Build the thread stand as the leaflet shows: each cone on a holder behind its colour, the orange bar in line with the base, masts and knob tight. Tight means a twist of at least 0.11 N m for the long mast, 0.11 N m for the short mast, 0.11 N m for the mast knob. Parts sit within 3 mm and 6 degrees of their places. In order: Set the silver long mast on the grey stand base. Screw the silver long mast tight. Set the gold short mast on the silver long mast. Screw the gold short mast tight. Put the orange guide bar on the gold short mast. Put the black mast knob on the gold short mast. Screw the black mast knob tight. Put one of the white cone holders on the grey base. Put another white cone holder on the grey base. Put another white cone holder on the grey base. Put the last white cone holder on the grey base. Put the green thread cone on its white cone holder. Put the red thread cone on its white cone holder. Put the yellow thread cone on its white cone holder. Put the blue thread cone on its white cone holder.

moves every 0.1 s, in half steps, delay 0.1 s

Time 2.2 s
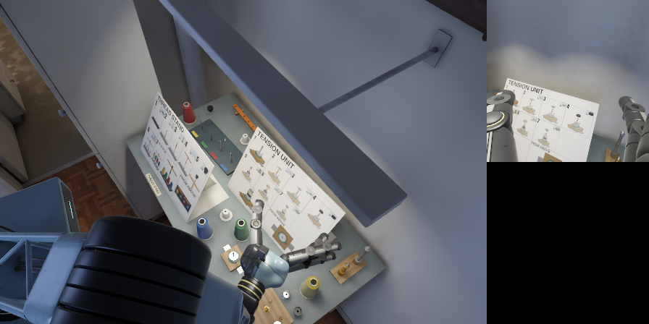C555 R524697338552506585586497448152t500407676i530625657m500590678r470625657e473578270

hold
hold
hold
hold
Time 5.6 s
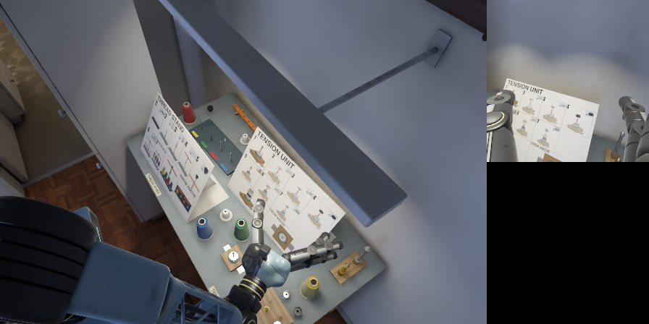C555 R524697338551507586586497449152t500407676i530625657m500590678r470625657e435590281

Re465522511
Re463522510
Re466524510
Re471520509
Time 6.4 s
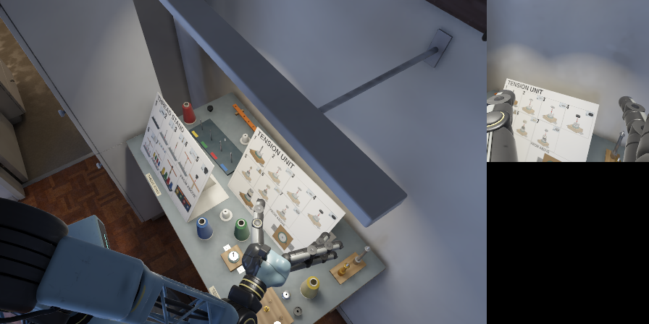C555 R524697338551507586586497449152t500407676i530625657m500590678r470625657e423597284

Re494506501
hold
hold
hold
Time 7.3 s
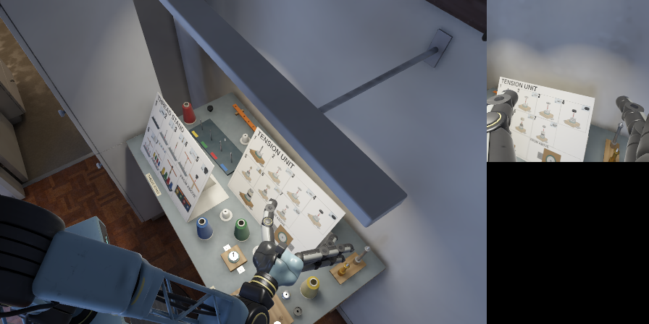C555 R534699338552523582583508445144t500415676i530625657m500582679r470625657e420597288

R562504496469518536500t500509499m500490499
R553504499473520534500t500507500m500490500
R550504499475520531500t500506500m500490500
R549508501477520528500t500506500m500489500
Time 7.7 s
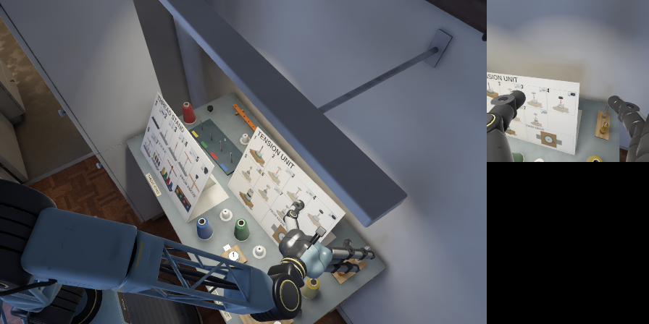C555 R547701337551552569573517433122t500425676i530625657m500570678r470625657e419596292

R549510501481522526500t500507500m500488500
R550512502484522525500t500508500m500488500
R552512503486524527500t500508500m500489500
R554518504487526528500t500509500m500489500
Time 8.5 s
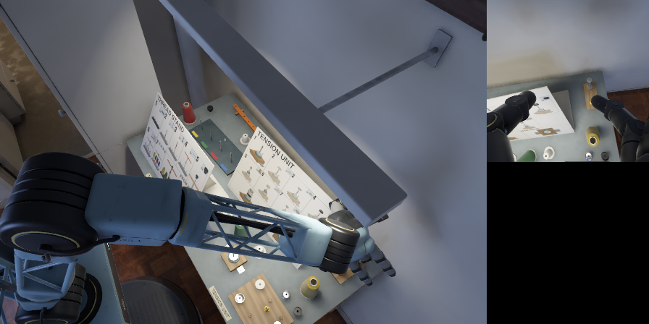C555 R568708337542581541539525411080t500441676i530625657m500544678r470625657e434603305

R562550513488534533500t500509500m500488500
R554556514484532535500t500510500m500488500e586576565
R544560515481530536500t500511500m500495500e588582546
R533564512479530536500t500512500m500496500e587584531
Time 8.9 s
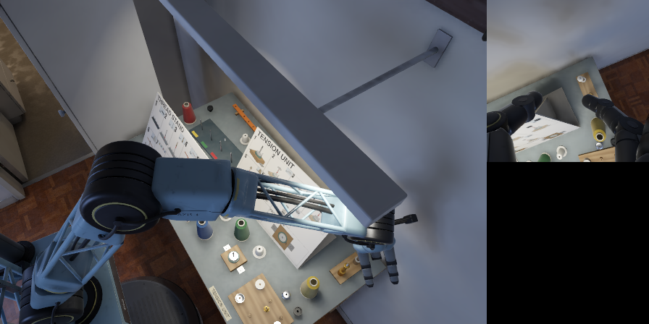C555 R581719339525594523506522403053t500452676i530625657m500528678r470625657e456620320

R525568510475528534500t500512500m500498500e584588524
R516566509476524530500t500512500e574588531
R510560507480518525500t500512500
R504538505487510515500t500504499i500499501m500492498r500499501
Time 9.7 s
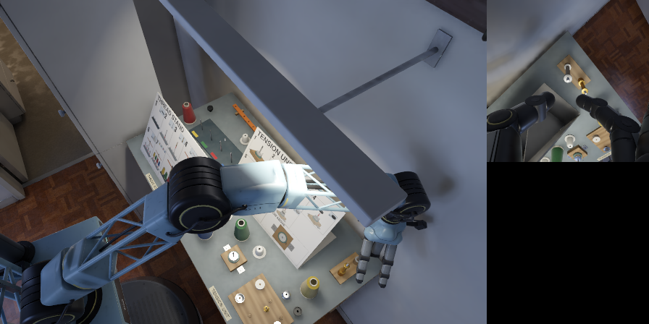C555 R586736341500600499481499402032t500469676i530621660m500523678r470621660e474641328

R511524498502512501500t500501500
R521550495502522501500t500501500i500503497r500503497
R521566495500518500500m500502500
R508566499500508500500t500501500
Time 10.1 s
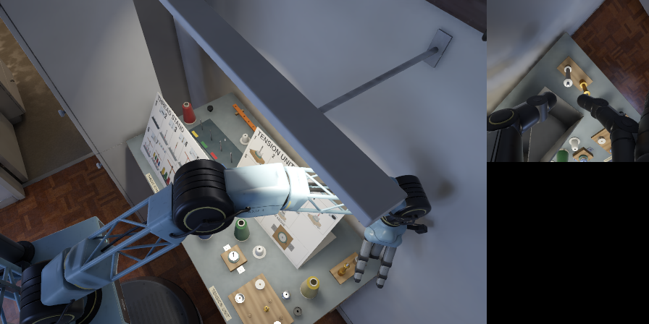C555 R589743340499600500471500404030t500471676i530619662m500525678r470619662e478647329

R499562502i500503497r500503497
R498562499t500501500i500507494m500498500r500507494
R500548500t500504500i500508493m500495500r500508493
R500526500
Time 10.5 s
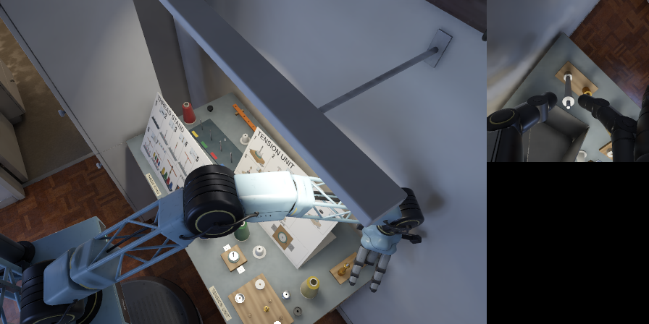C555 R589757340499600500469500405029t500472676i530618662m500525678r470618662e480652330

R500508500t500504500m500496500
R498502499t500501500m500497499
Rt500505498i500501499m500492497r500501499
Rt500502500i500503497m500498500r500503497
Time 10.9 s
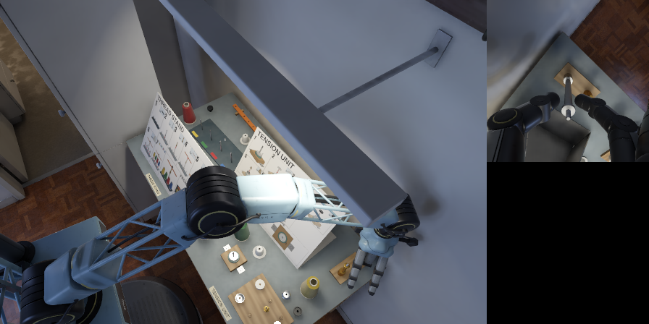C555 R589759340500600500469500405021t500476676i530622660m500520678r470622660e480652330

Rt500504501m500497501
R500500500m500499502
Rt500504501m500496501
Rt500505500m500495500
Rt500506500m500494500
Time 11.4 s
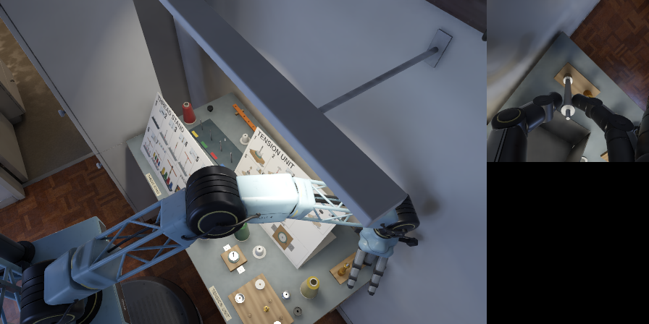C555 R589759340500600500469500405011t500480676i530621660m500515678r470621660e480652330

Rt500501499m500498499
Rt500507497i500502498m500488495r500502498
Rt500514493i500498501m500476488r500498501
Rt500521490i500495504m500469483r500495504
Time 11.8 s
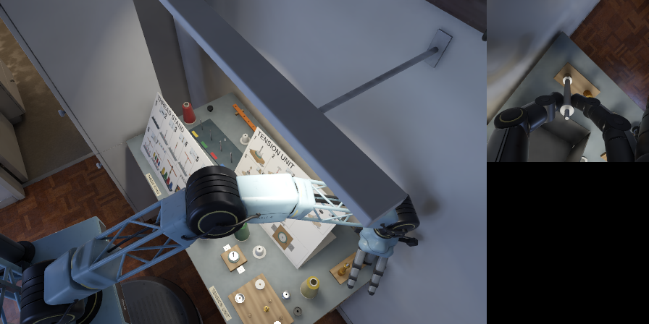C555 R589759340500600500469500405006t500483676i530619662m500512678r470619662e480652330

Ri500493505r500493505
Ri500495504m500470484r500495504
Ri500497502r500497502
Ri500499500r500499500
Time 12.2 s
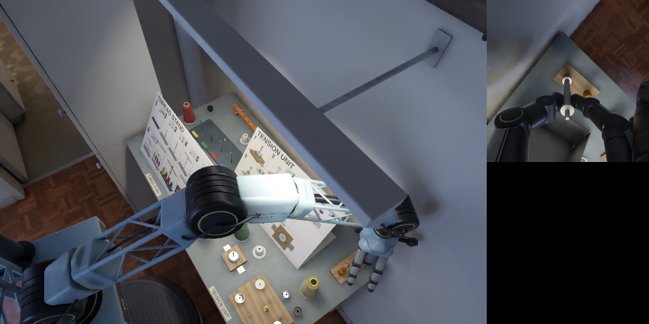C555 R589759340500600500469500405005t500484675i530609670m500512678r470609670e480652330

hold
R500496500
R500478500
R500454500501498498500
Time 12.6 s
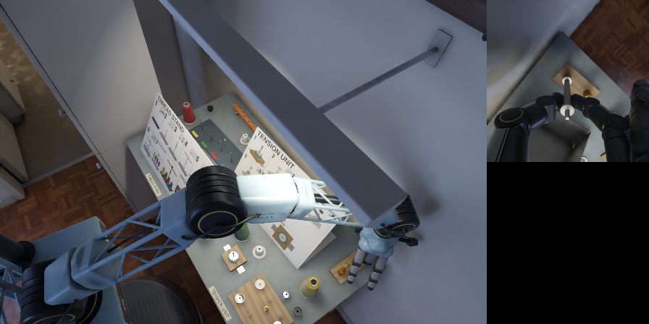C555 R589758340500600500469500405005t500484675i530603673m500512678r470603673e480652330

R496424502501484491500
R490406503503468485500
R481394509502458480500
R475394514501452478500
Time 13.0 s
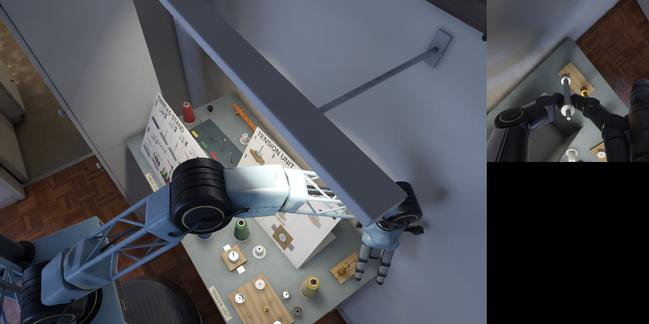C555 R587739341509600503489504401005t500484675i530603674m500512678r470603674e471637327

R464398526499448477500
R457406533498448476500
R451418541495448476500
R449428547494446478500
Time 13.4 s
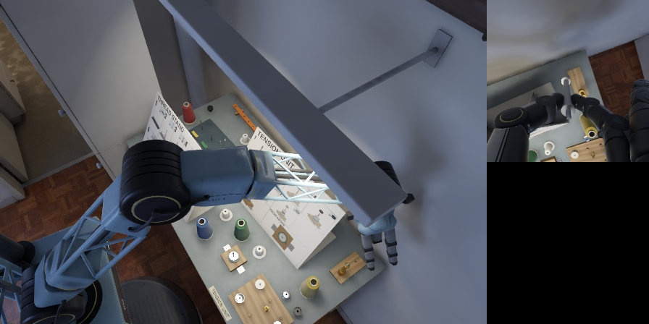C555 R581721347523597507523501403005t500484675i530603674m500512678r470603674e458623324

R448440551491446479500
R447448553490446480500
R444456556489448482500
R446462557487448481500
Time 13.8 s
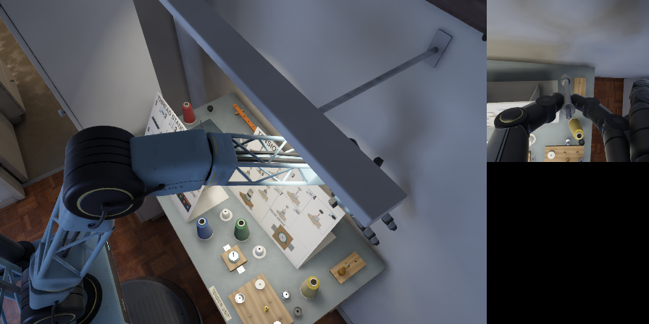C555 R570709358535593512558488420005t500484675i530603674m500512678r470603674e442610321

R447468560487446481500
R448472561486446482500
R449478560486448482500
R449480560483448483500
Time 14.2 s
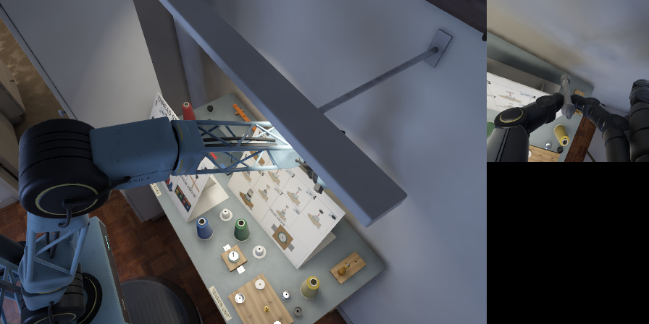C555 R559703371542589517582471450004t500484675i530603674m500512678r470602674e430603319

R448482561483448483500
R451484561483448483500e472486487
R452488559482448484500e477490488
R453490558480448483500e479492492
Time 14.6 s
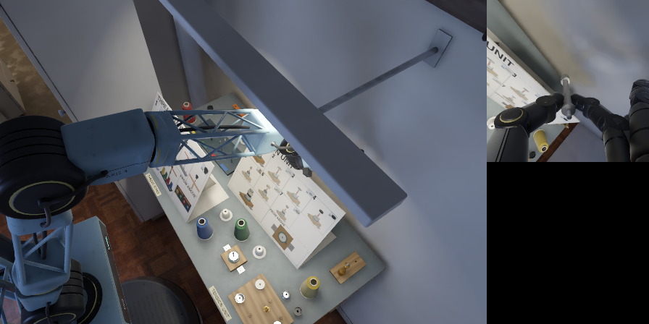C555 R547699385546586523589454493004t500484675i530603674m500512678r470602674e421598316

R453490562480448483500
R454492560479450485500
R455494559481450486500
R455498559481450486500
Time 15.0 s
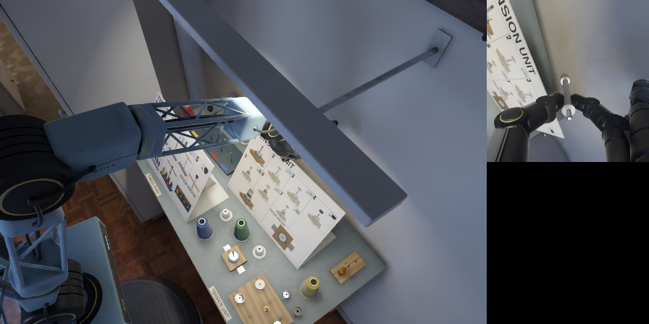C555 R538697396547584527580447529004t500484675i530603674m500512678r470602674e418597316

R455498559479448485500
R454498560478448486500
R455500562478448486500
R457502560478450486500
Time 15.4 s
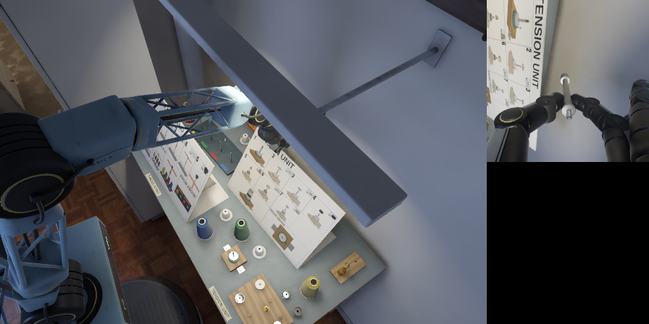C555 R528697411544584532552447567004t500484675i530603674m500512678r470602674e417597317

R455502559478450486500
R455504559479448488500
R457506560478448489500
R457508560478448489500
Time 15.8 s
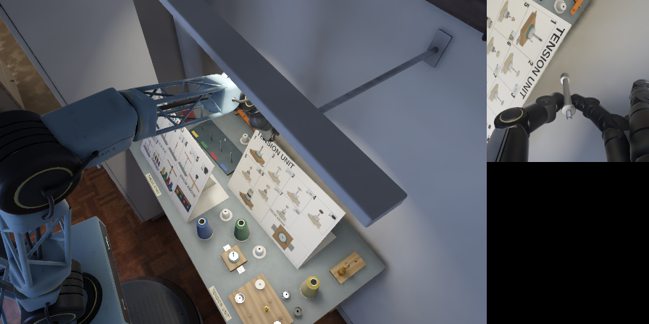C555 R518698423540585534517457589004t500484675i530603674m500512678r470602674e419598319

R455508562478448489500
R454510560478448489500
R457510560478448489500
R455512562480448490500
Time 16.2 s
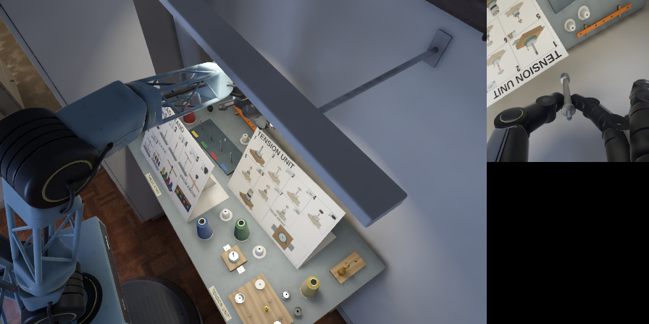C555 R510700435535588534483471594004t500484675i530602674m500512678r470602674e422600322

R455514562479448492500
R455516562479446492500
R454518563480446493500
R454520560479446495500
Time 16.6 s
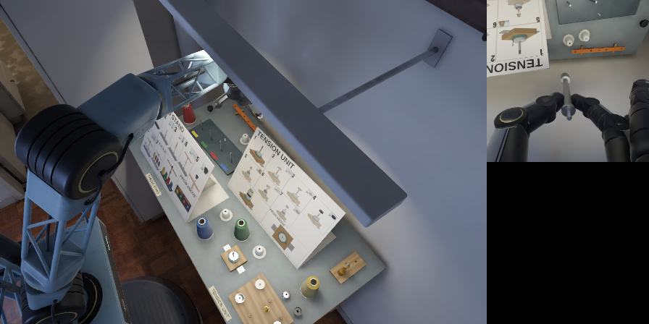C555 R499704449526591531442489581004t500484675i530602674m500512678r470602674e431606329

R453522562479446495500
R451526564479446495500
R451530564481446496500e544546549
R450532562481446499500
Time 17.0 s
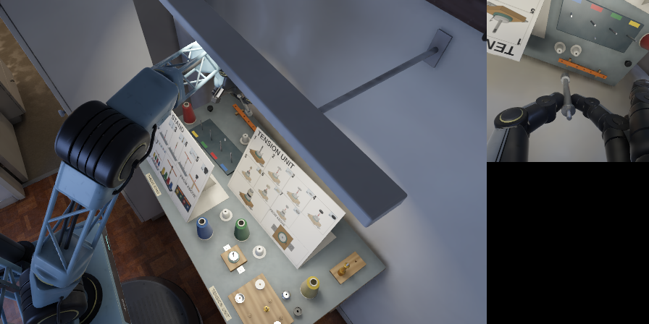C555 R488709463518595525415503552004t500484675i530602674m500512678r470602674e439614339

R451536561481446499500
R447540563481444499500
R445548562480444500500
R447558560482444501500
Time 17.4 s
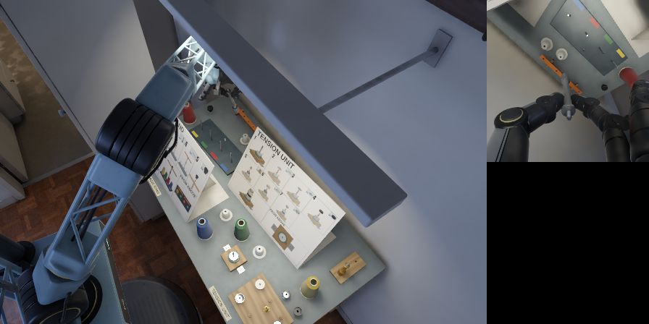C555 R479716474511598518402508518004t500484675i530602674m500512678r470602674e445623349

R448570554482446501500
R452578546483446503500
R462582532485450504500
R475584514486458505500
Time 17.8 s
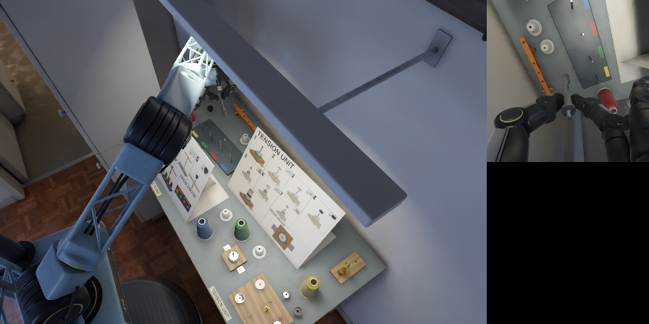C555 R467734485503600506404504472004t500484675i530602674m500512678r470602674e450642368

R488574496490466503500
R499560487493474503500
R505536486496484502500
hold
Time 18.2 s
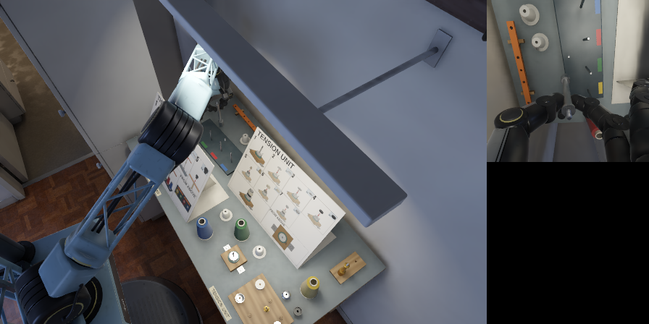C555 R466747483500600500411500454004t500484675i530602674m500512678r470602674e454649372

hold
Rt500519492i500505497m500469483r500505497
hold
R500500500498500499500
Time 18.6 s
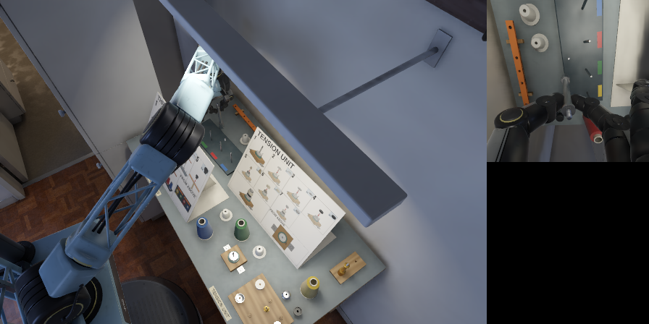C555 R466747483500600500412500453004t500484675i530605672m500512678r470605672e454649372

R502502494
R511510478498500503500
R519516464497500508500
R522520459496500509500e530510475
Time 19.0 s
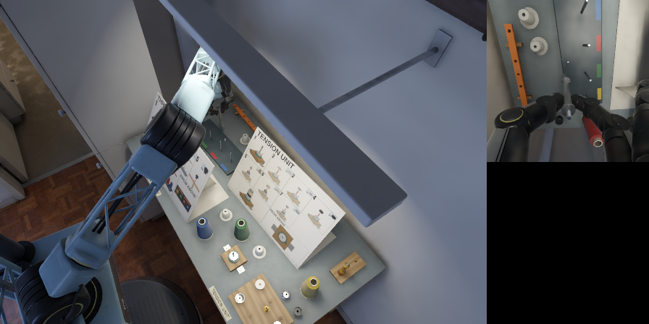C555 R468748480499600499412498453004t500484675i530607671m500512678r470607671e454649371

R517520466495500506500e527512480
R512520477
R505518486
R502510494
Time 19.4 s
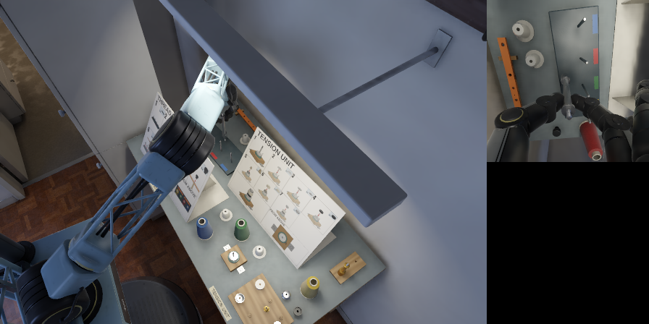C555 R471753474495600497412494453004t500484675i530607671m500512678r470607671e460651366

R501502498
hold
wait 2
R500502500
R499506502
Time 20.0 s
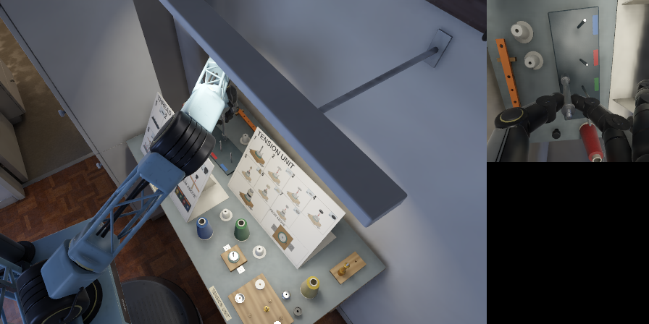C555 R471754474495600497412494453004t500484675i530607671m500512678r470607671e460651366

R499508502
R500508500
R501508498
R500508500
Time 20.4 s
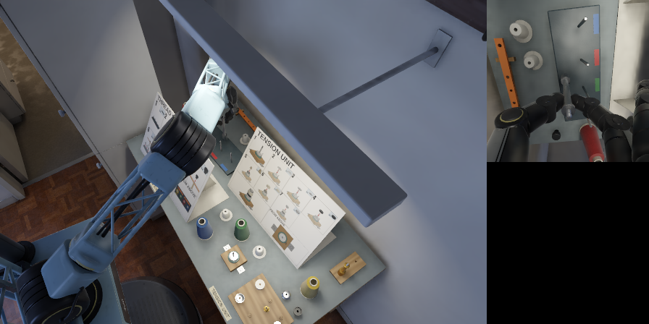C555 R471755474495600497412494453004t500484675i530607671m500512678r470607671e460652367

R500508500
R500506500
R500498500
hold
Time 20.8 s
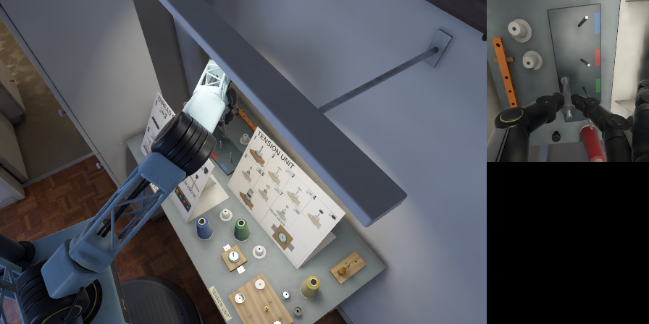C555 R471757474495600497412494453004t500484675i530607671m500512678r470607671e460653367

R501500498
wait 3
R500498500t500516494m500473486
R500498500500508500500t500507498m500488495
R500500500500540500500t500501500m500499500
R500500500500574500500m500499500
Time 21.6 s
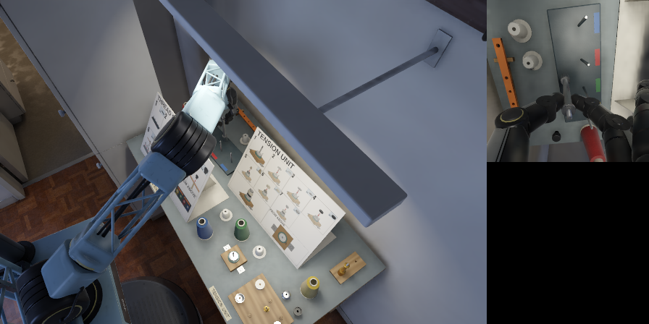C555 R471756474495600497409494458006t500484676i530607671m500513678r470607671e459652367

R498500499500590500500
R498500499500594500500
R500500497500594500500
R500500497500594500500m500497499
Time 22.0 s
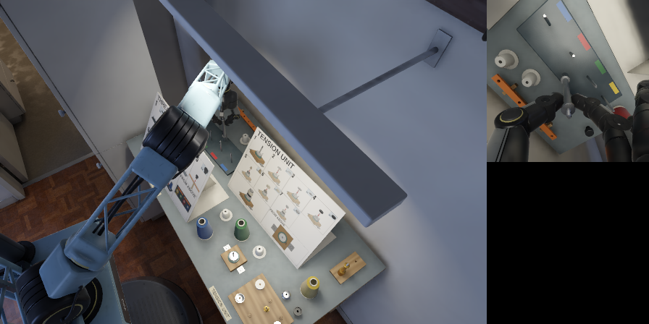C555 R471756475494600501403494522008t500482676i530607671m500513679r470607671e454646368

R498500496500594500500
R497500498502594501500t500504499m500497499
R496500499502594501500t500504498m500496499e469474505
R496498499500592500500t500505498
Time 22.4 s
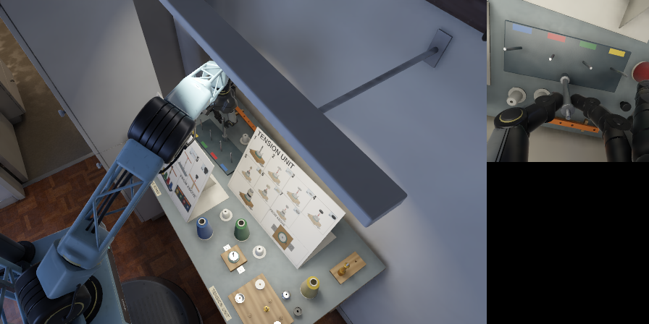C555 R472757474496600505439494579008t500482676i530607671m500513678r470607671e448640369

R496500499500590500500m500496498
R494498501500590500500t500506497
R494498501500590500500t500507497m500496498
R494498501500590500500
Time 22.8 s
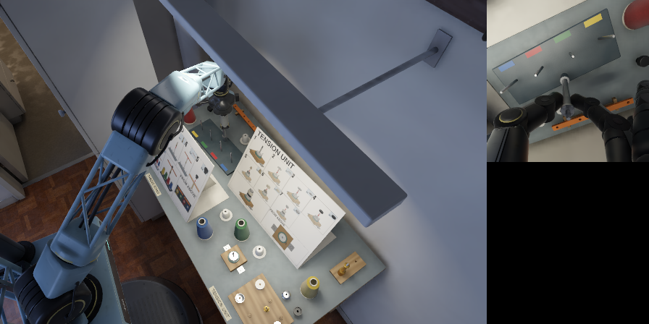C555 R472757474500600506501494600007t500482676i530607671m500512678r470607671e439635372

R493498503500590500500t500508497m500495498
R495498504501590498500
R495498504501590498500t500509497
R495496504503590500500
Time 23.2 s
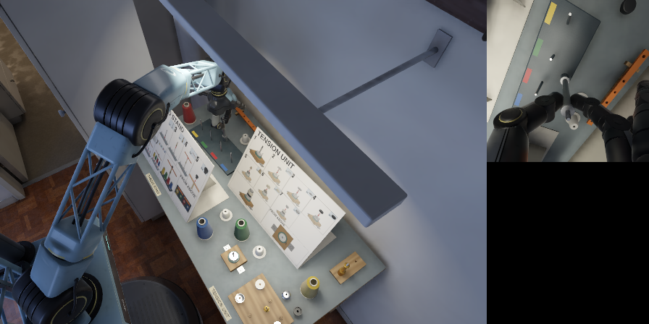C555 R472757474504600505563494578007t500482676i530607671m500512678r470607671e430633377

R495498506502592501500m500494498
R495498506500594500500t500510496
R496498505500594500500
R498498503501594498500t500510496e468506524
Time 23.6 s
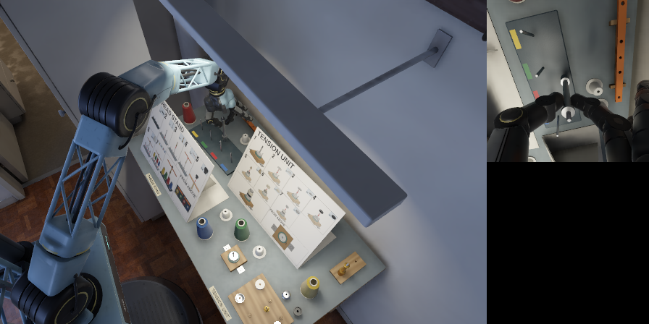C555 R471757474505600502595494529007t500483676i530607671m500513678r470607671e424633381

R499498504501594498500m500491497
R500498503500594500500m500490496
R499498502500594500500
R500500500500596500500m500489495
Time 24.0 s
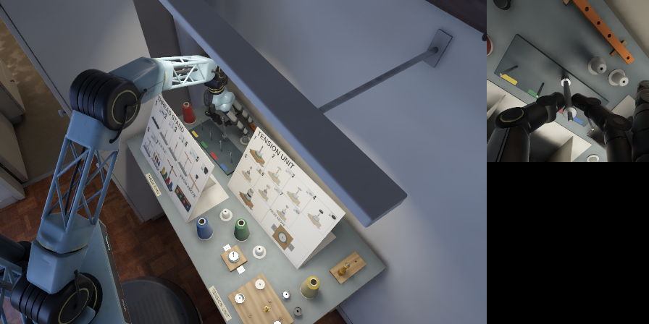C555 R471757474506600498592494462007t500485675i530607671m500515679r470607671e417634385

R500498500500596500500m500488495
R499498502500598500500m500487495
R499498502500598500500
R499498502500596500500m500486494
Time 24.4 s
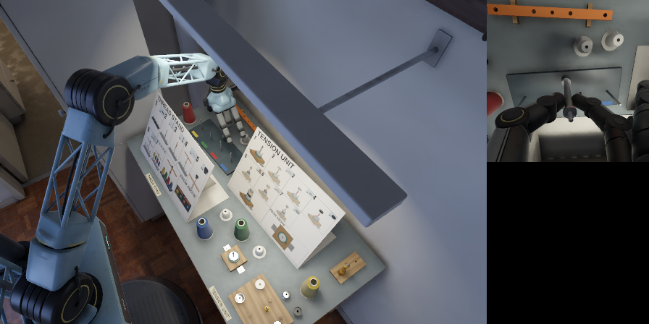C555 R471757474502600495536494407007t500485675i530607671m500515679r470607671e410638392

R497498500500594500500m500485494
R497498500500570500500m500484494
R497498500500536500500m500484493
R497498500500512500500m500483493
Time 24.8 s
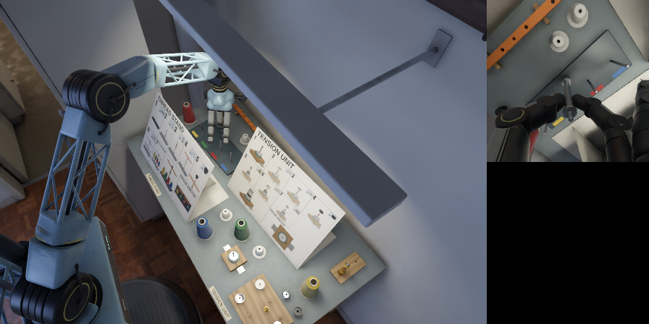C555 R471757474499600494479494403006t500485675i530607671m500515679r470607671e407641395

hold
Rm500482492
Rm500481492
R500500500500500500500
Rm500480491
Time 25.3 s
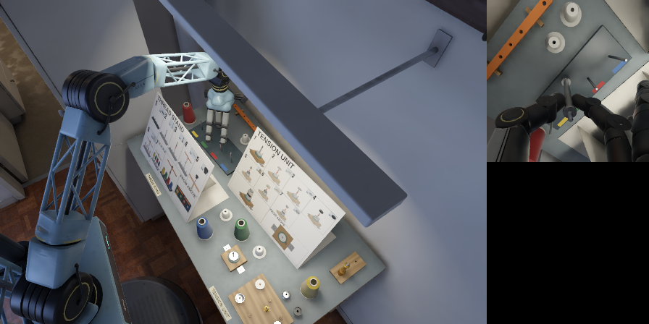C555 R471757474499600494475494403006t500485675i530607671m500514679r470607671e407641395

hold
Rt500507497m500479491
R500500500500500500500
Rm500479490
Rm500478490
Rt500508497
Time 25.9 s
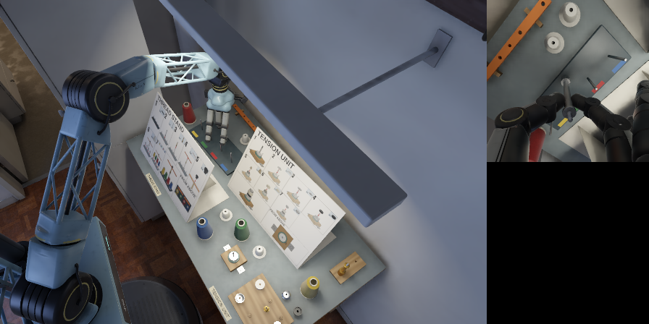C555 R471757474499600494474494404006t500484675i530607671m500513678r470607671e407641395

Rm500478489
Rt500504497m500481490
R498498503500500500500t500500497i500502499m500486490r500502499
R496496502503498500500t500498498i500508494m500488491r500508494
R498496503511494498500t500497499i500511492m500490492r500511492
R499494502513482499500t500496500i500512490m500491493r500512490
R500494503507460500500t500496502i500509492m500491495r500509492
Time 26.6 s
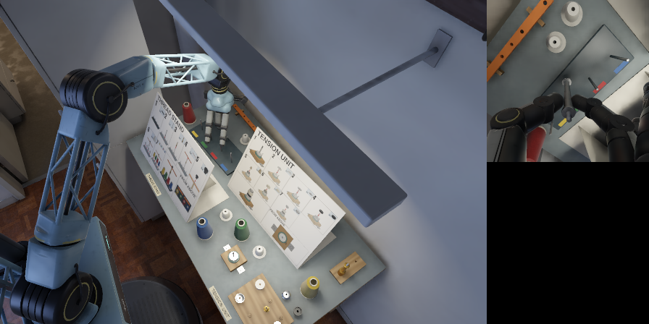C555 R471757473500600499479499402010t500481673i530618663m500514675r470618663e407638392

R502498504503436500500t500496502i500507494m500497498r500507494
R503500502501418498500m500501502
R502498501500408500500t500502500i500505496m500498501r500505496
R502500501500406500500t500506498i500497502m500493498r500497502
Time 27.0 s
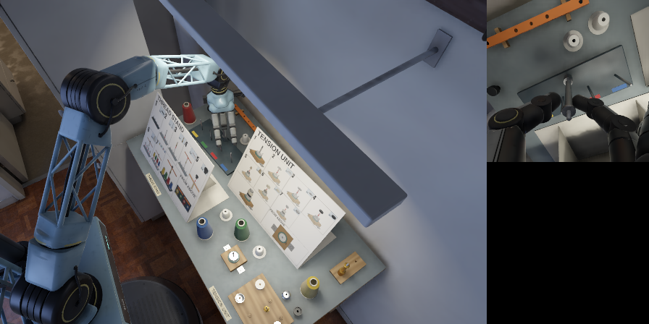C555 R471756474500600499533499406016t500478675i530623659m500516676r470623659e412636389

R500500500502406501500i500491507m500492497r500491507
R500500500502406501500t500498501i500503497m500505502r500503497
R500498503500406500500t500496502m500506503
R499500502500406500500m500507503
